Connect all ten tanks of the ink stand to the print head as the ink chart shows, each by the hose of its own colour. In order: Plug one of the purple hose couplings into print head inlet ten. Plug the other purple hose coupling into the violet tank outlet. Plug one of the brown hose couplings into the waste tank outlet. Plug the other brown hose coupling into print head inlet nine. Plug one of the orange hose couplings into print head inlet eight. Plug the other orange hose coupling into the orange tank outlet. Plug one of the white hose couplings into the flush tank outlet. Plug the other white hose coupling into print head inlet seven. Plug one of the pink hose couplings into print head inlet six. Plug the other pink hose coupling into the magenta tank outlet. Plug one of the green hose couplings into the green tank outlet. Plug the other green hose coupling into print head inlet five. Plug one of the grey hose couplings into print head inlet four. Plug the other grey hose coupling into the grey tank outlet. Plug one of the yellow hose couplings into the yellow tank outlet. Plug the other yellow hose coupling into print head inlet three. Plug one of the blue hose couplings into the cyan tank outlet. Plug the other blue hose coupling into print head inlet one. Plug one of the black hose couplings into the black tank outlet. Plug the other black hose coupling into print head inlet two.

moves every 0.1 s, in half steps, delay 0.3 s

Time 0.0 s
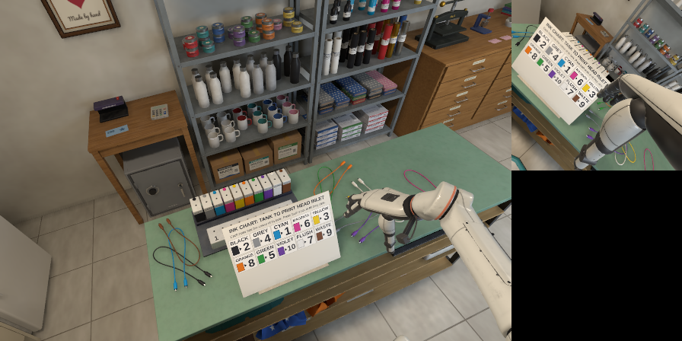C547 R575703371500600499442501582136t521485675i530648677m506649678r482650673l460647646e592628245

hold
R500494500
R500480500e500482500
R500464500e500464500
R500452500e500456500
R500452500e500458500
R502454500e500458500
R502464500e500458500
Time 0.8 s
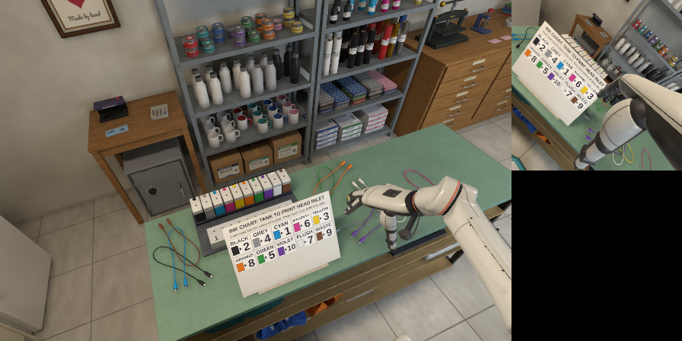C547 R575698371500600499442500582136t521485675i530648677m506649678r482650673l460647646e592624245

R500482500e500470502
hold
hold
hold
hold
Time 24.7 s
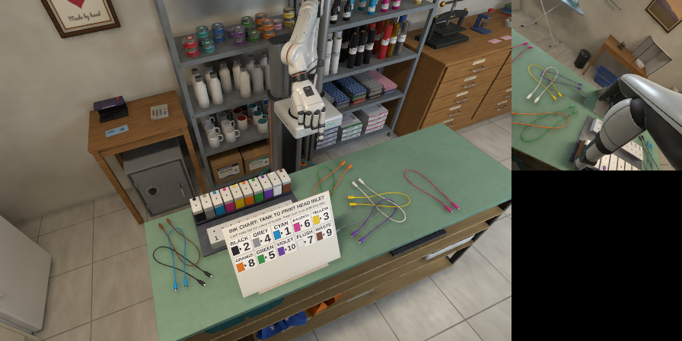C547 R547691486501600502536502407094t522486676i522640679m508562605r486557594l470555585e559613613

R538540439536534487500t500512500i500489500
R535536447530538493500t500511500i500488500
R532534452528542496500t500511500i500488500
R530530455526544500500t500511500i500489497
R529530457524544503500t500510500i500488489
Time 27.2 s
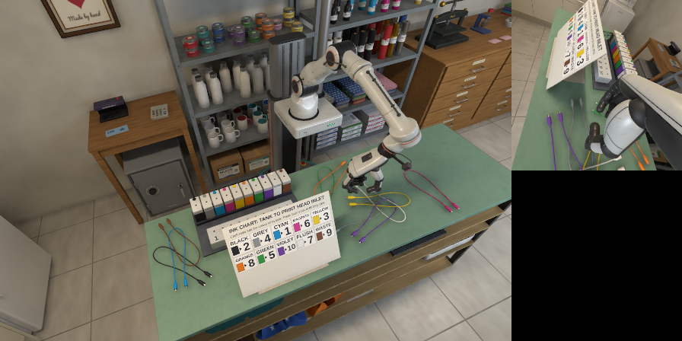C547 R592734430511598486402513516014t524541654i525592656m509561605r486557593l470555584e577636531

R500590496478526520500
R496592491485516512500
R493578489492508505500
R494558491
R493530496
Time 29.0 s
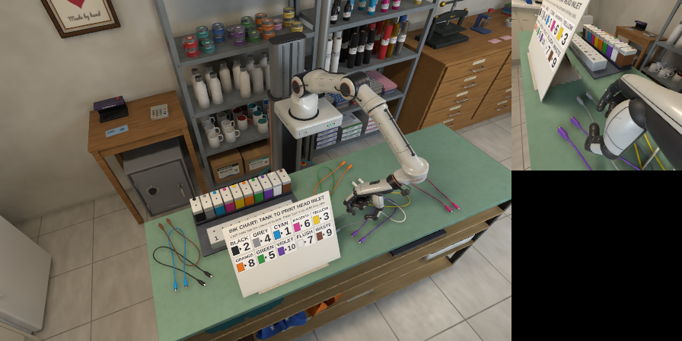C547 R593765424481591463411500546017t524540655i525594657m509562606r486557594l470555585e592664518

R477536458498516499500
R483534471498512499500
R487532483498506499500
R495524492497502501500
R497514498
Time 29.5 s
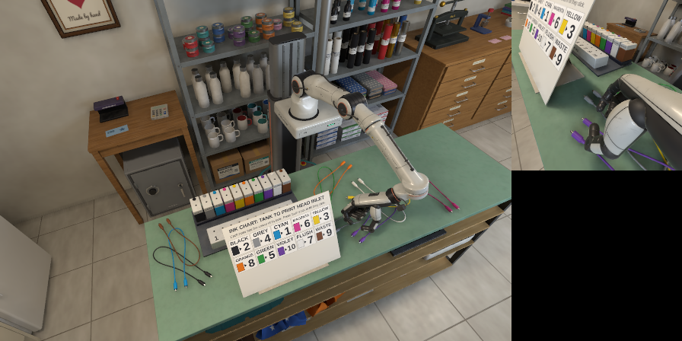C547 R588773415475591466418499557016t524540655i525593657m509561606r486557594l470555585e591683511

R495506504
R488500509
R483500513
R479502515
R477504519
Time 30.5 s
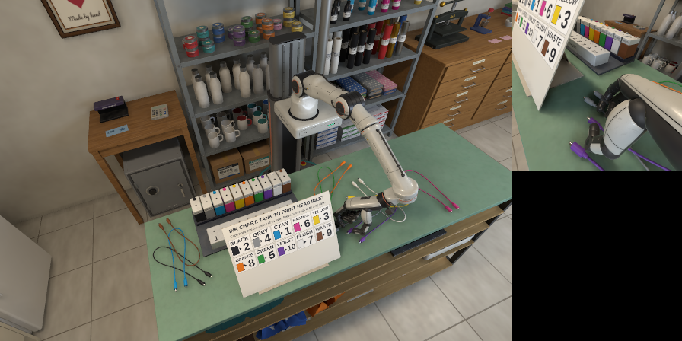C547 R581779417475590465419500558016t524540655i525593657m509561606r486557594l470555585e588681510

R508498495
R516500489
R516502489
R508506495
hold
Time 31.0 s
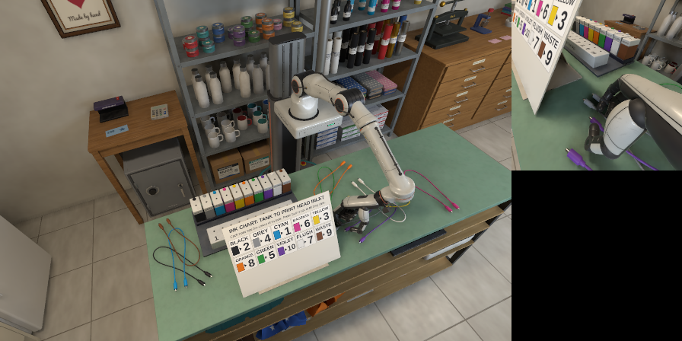C547 R580779418475590465419500559016t524540655i525593657m509561606r486557594l470555585e587678511

hold
Ri499500500
hold
hold
hold
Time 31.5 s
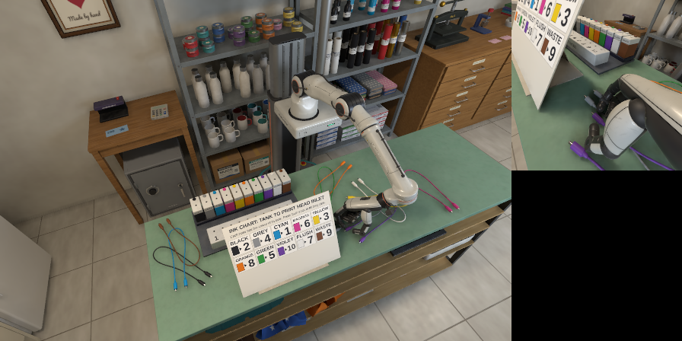C547 R582779417474590465419500559016t524540655i525593656m509561606r486557594l470555585e588682510

R499500502t500502500i500498500
R499502502t500505500i501495500
hold
Ri501495500
Rt500502500i500495500
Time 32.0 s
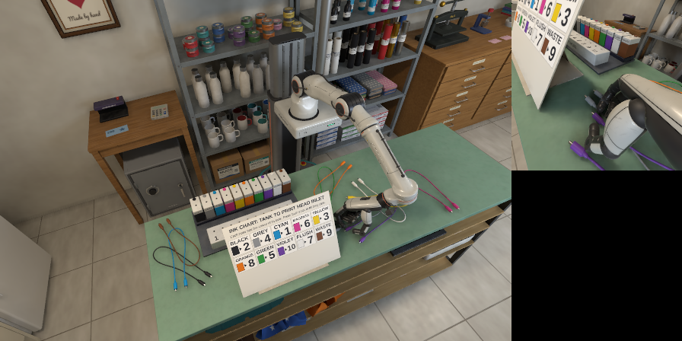C547 R582780417475590465419500559015t524541655i524593656m509561606r486557594l470555585e588682510

R500500500i500495500
Rt500502500i500495500
Rt500503500i501495500
R499500502t500504500
Rt500504500i500495501
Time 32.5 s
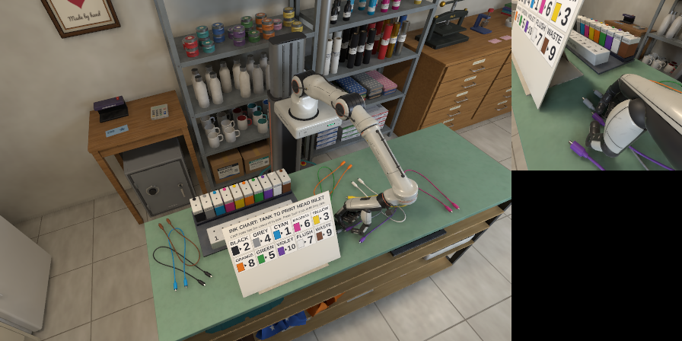C547 R582780417474590465419500559007t525546655i525586656m509561606r486557594l470555585e588683510

Rt500504500
Rt500503498i500496498m500500499r500500499
Rt501513494i502487493m500500496r500501496l501501497
Rt502516492i503484491m500499495r500500496l501501496
Rm500500495r500500496
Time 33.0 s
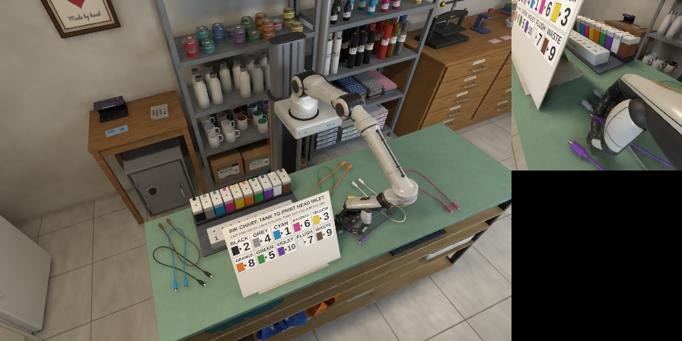C547 R582780417474590465419500559000t525550655i526581657m509561606r486557594l470555585e588683510

Ri503485492m500500495r500500496l501501496
Rt502517492i503484491m500500495r500500496
Rm500500496r500501496l500501497
Rt503518491i504483490m500500496r500501496l500501497
hold
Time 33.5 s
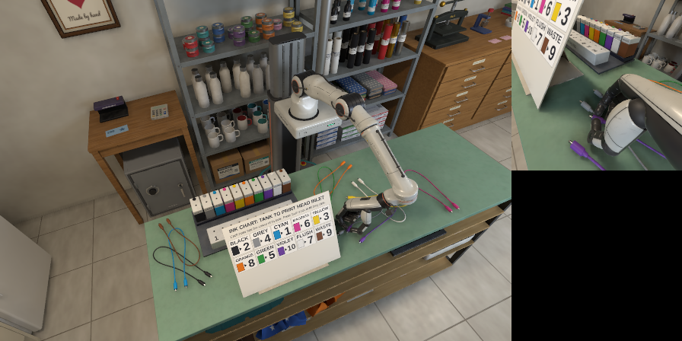C547 R582780417475590465419500559000t524552654i526579656m509561598r486557588l470557579e588683510

Rt503519490i504481489m500501497r499501497l500501497
hold
Rt503520490m500502498r499502498
Rt503521489i504480488
hold
Rt503522488i504479487m500500499r500501499l500500499
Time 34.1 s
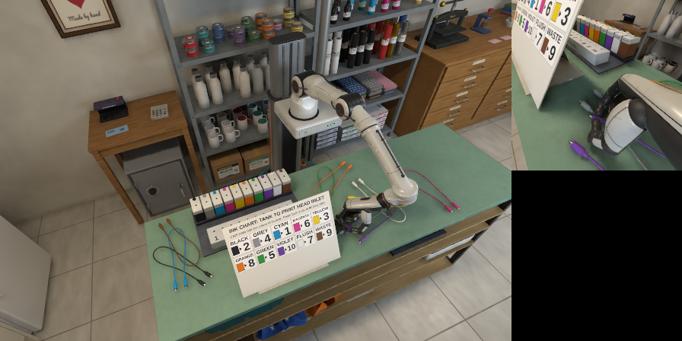C547 R582780417475590465419500559000t524552655i526579656m509562592r486559582l469558574e588683510

hold
Rt503523487i504478486m500500498r500501498
Rt503519490i503483489m500500501r500500501l501500501
Rt501504498i500498496m500499507r500497504l500500504
Rt500490500i498512499m500499513r500497509l501497509
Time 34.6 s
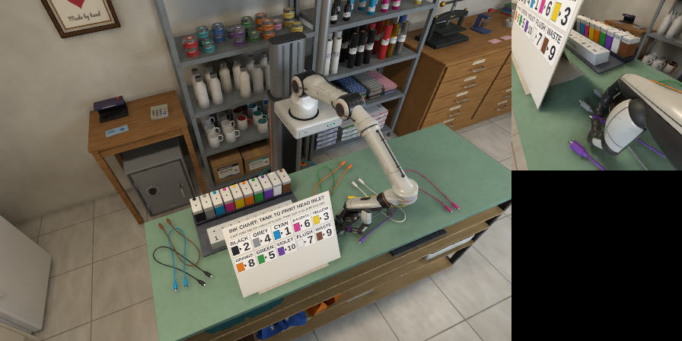C547 R582780417475590465419500559000t524552655i527579657m509563591r486560581l469559573e588683510

Rt500485501i498516500m500499508r500498506l501498506
Rt499483503i497517502r500500504
Rt500492501i498513502m499500503r500500503l501500502
Rt500499499i499509501m499500505
Rr500500503l500500502
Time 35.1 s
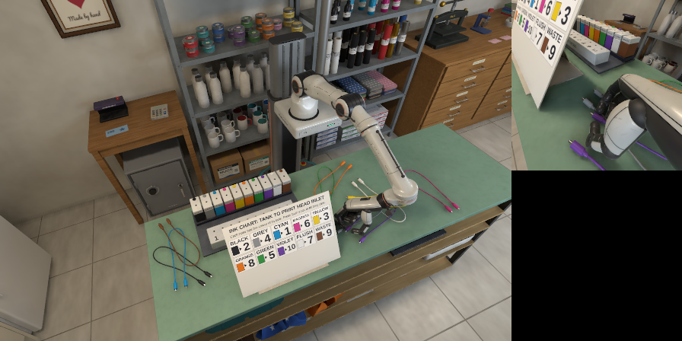C547 R582780417475590465419500559014t524541655i525590655m509562601r486557589l469556581e588683510

Ri499504501m500500502r500500503l500500502
Ri499502502
R497496501i499501502
R497490501i500500502l501499501
R496474502
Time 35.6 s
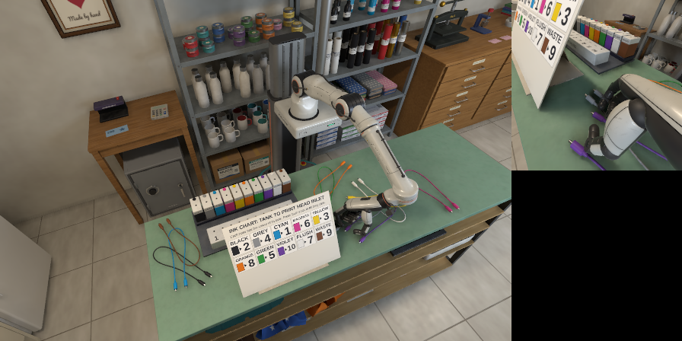C547 R582780417474590465419499559022t524537654i524599656m508562606r486557593l469556584e588683510

R498456503i500498500
R499460502i500496499
R499480502
hold
hold
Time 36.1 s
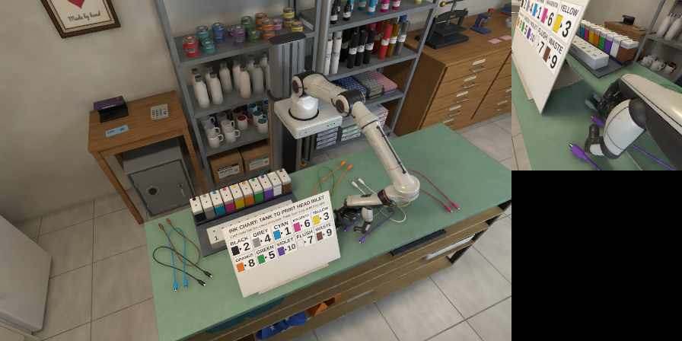C547 R582773417475590465419500558022t524538654i523599657m509562605r486557594l470555585e588679511

R512484507t500502500i500497500
R525470513t500502499i501496498m500500499r500500499l500500499
R541464518501500498500t500501500i500498500m501500500r500500501l500501500
R545470523t500502500i501497499m500500499r500500499l500500499
R547478522t500506498i501493498m500500496r500501496l500501497
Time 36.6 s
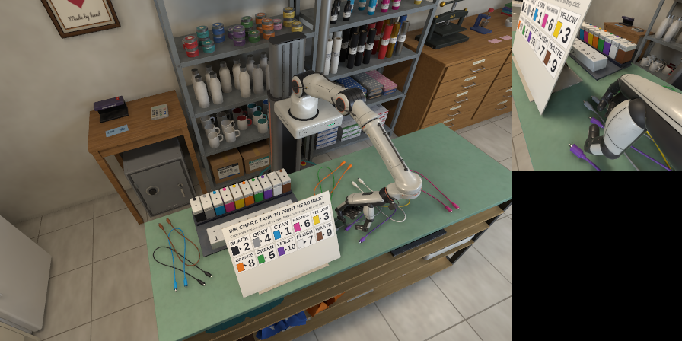C547 R584770418475590465419500558019t524538654i524595657m509562605r486557594l470555585e588677511

R540490520t499500500i500499500m500500501r500500499l501500500
R521498511t500499501i499502501r500500502l500500501
R505498503r500500503
Rr500500501l500500501
hold
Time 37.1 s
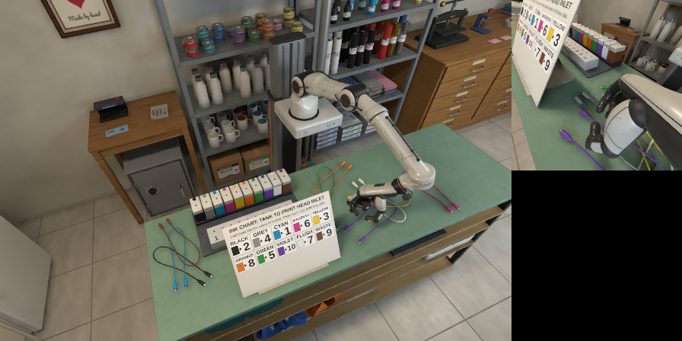C547 R595765423475591466419500559013t524542653i525590655m509561604r486557592l470556583e593675514

R494500501
R477514495500502500500
R457528490500504500500
R446538485500504500500
R449540487498504499500
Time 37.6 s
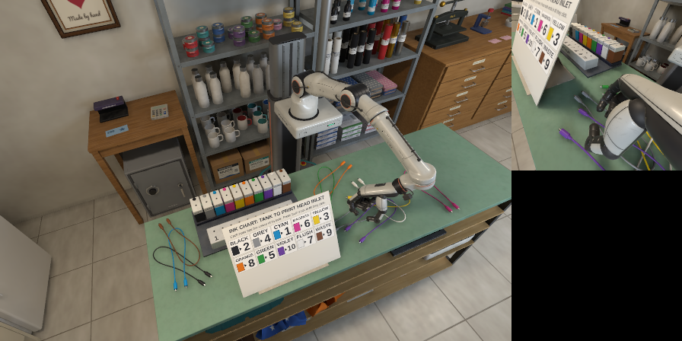C547 R595765422475591466419500559016t524540655i524593657m509561606r486557594l470556585e593675515

R465538492
R479532496
R491524499500500500500
R498514499
R512504491
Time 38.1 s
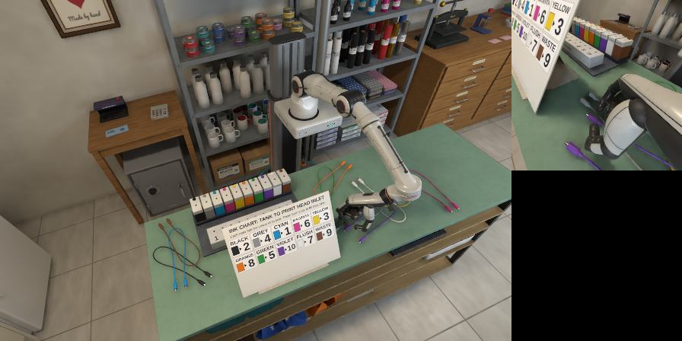C547 R583776419474591466421500561016t524540655i524593657m509561606r486557594l470556585e589680511

R521500485
R516498489
R504500498
R492500505
R486500510
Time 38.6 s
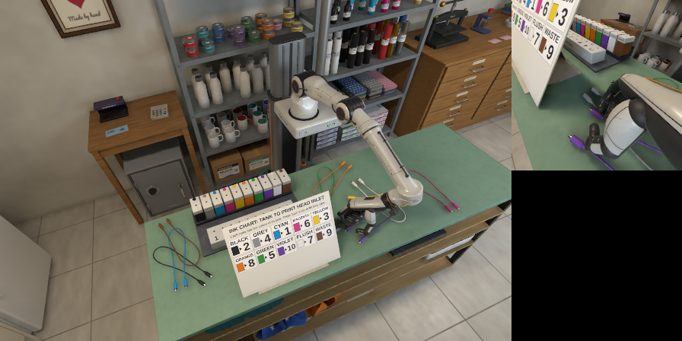C547 R586779417474591467421500562016t524540655i524593657m509562606r486557594l470556585e589688510

R486500510
R490502508
hold
hold
hold
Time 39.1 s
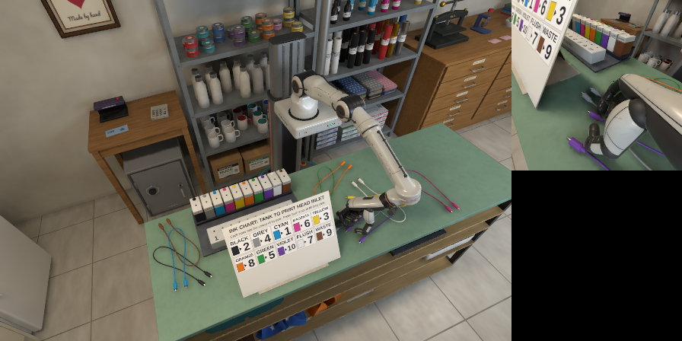C547 R584779418474591466421500561016t524540655i524593657m509562606r486557594l470556585e589685510

hold
hold
R498500503
hold
R499500502
hold
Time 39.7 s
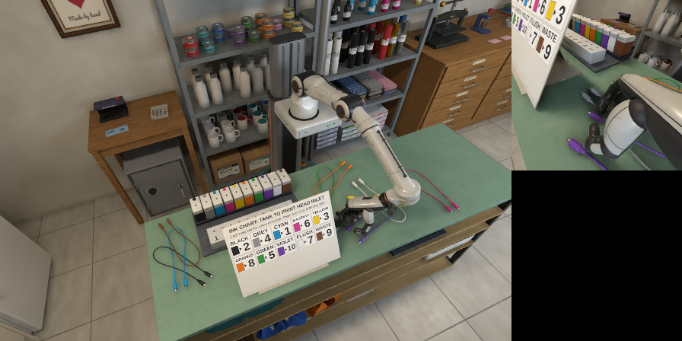C547 R584780418474591467421500561016t524540655i524593656m509561606r486557594l470556585e589685510

hold
Rt500504500i500498501
Rt500506500i500496501
Ri500495500
Ri501495500
Ri501495500
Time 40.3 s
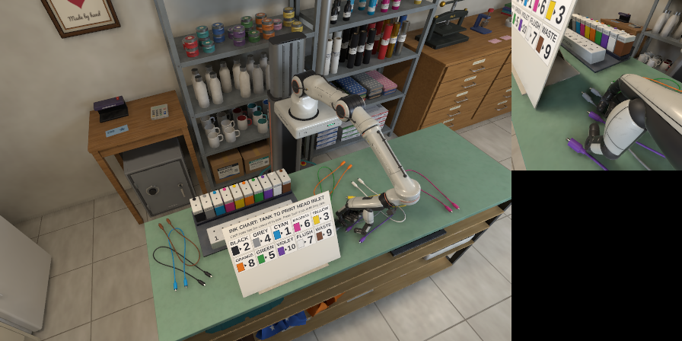C547 R584780418474591467421500561015t524540655i524593656m509561606r486557594l470556585e589685510

Rt500502500i501495500
Rt500502500i500495500
Rt500503500i500495500
Rt500504500i500495500
Ri500495500
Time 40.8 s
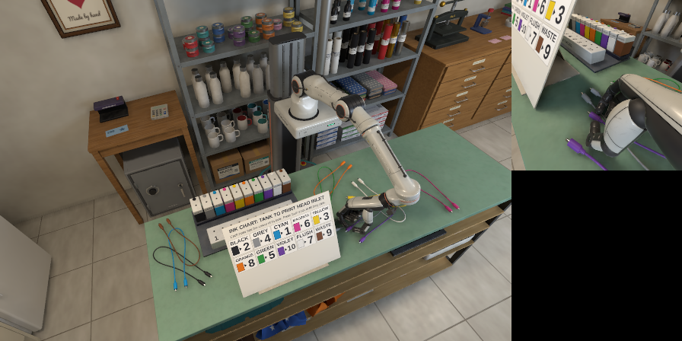C547 R584780418474591467421500562007t524546655i525586657m509562606r486557594l470556585e589685510

Rt500504500i501495500
Rt501503498i501496498m500500499
Rt502513493i503487493m500500496r500500497l501500497
Rt503520489i504480488m500499495r500500496
Ri503482490m500500495r500500496l501501496
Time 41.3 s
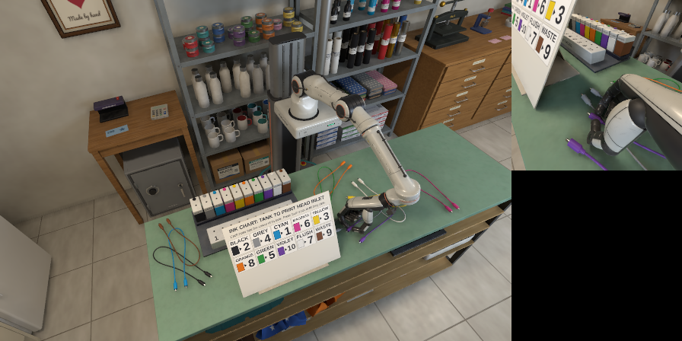C547 R584780418474591467421500562000t524550655i526581657m509561606r486557594l470556585e589685510

Ri503481489m500500495r500500496l501501496
Rt503520490i504481489m500500495r500500496
Rm500500496r500501496l500501497
Rt502516492i502485491m500500496r500501496l500501497
Rt502515493i503485492m500500496r500501496l500501497
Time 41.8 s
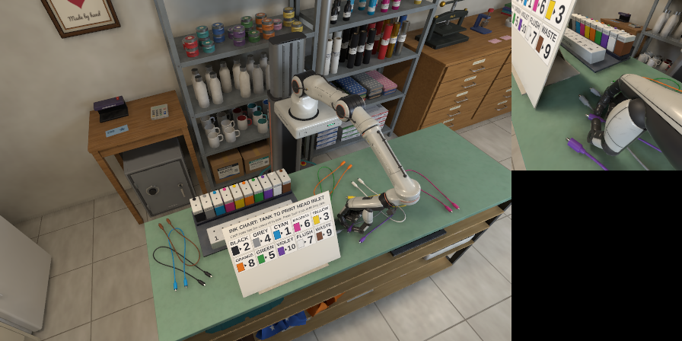C547 R584780418474591467421500561000t525552655i528579657m509561599r486557589l470556580e589685510

Rt502518491i503483490m500500496r500501496l500501497
Rt502515493i502485492m500501496r499501496l500501497
Rt502518491i501483490l500501497
Rt502514493i495488493m500502497r499501497l500501497
Rt503514493i500485492m500502498r500502498
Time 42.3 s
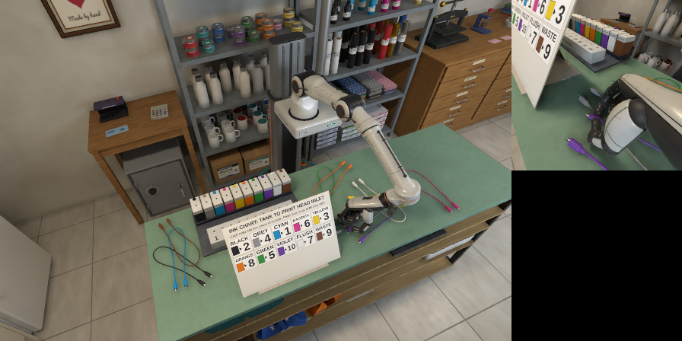C547 R584780418474591467421500562000t525552655i529579657m509561592r486558583l470558575e589685510

Rt504517492i504483491
Rt504519490i503481489r500502500
Rt504522489i502479487m500500501l500500501
Rt504521489i495482488
Ri500479486
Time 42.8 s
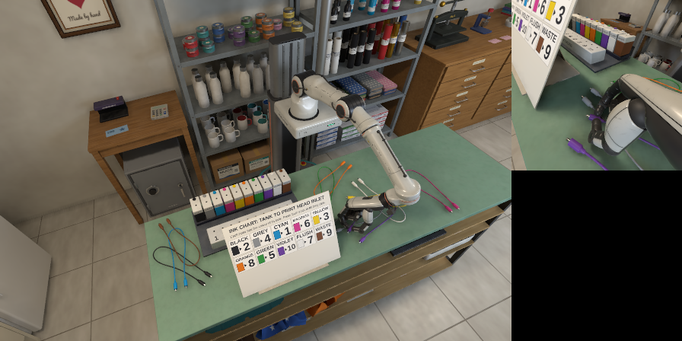C547 R584780418474591467421500562000t523552655i529579658m509564588r486560579l469559571e589685510

Rt506524487i505476484
Rt506525486l501500500
hold
hold
hold
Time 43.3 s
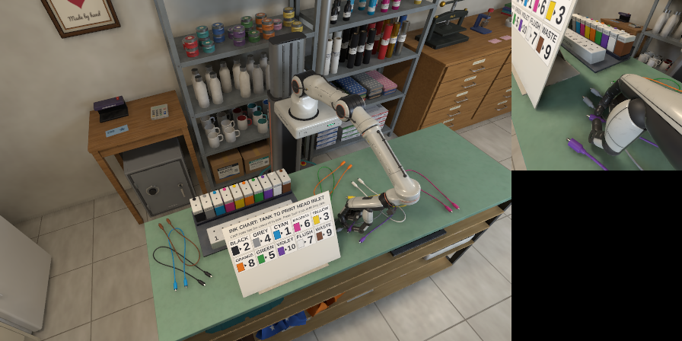C547 R584780418474591467421500561000t522553655i526579658m509564589r486561579l468560572e589685510

R498488503
R498476503
R499460502t505523487i505477485
R501450503t505521489i505479487m500500499
R505440508t504517492i503483490r499501499l500500499
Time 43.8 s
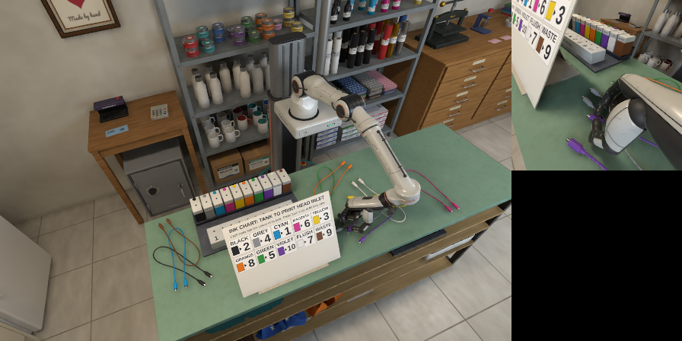C547 R584779418474591467421500561000t522553655i526579658m509564589r486561579l469560572e589684510

R508432514t504515493i503485491
R514426523t504517492i503483490
R522424530t504520490i501481488l501500500
R529424537500502496500t505522488i504479486l501500501
R533428542500502493500t505524486i505477484m500500501
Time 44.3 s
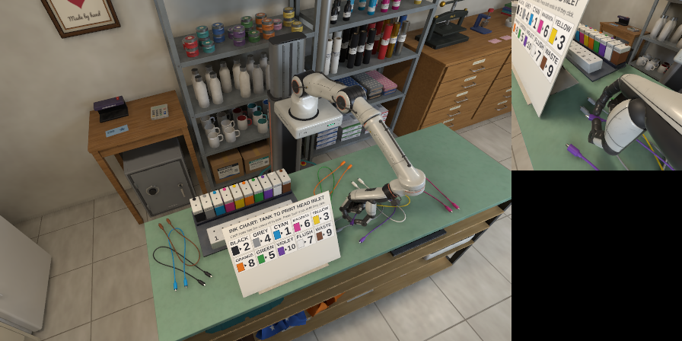C547 R585765420474591466421500561000t523553655i529579658m509564588r485562579l468560571e588674513

R534432544501500491500t506525485i506476483
R538436549501500491500
R538436552499502490500
R540440553500502488500
R540442553501500487500
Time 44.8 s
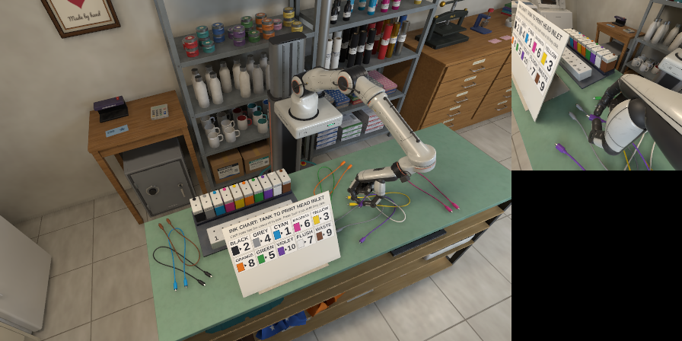C547 R593746429479591466421505561000t522553655i526579658m509564589r485562579l468560572e589656521

R539444555499500486500
R540442557499500486500
R539444559499502486500
R540448557501502484500
R539448559499500483500
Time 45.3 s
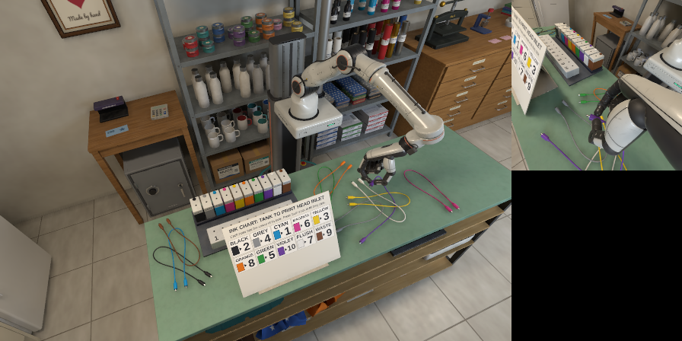C547 R605730443489593464422515561000t522553655i526579658m509564589r485562579l468560572e587639534

R537448558499500483500
R538448561500500481500
R538450561500500481500
R537450563500500481500
R536452564500500481500
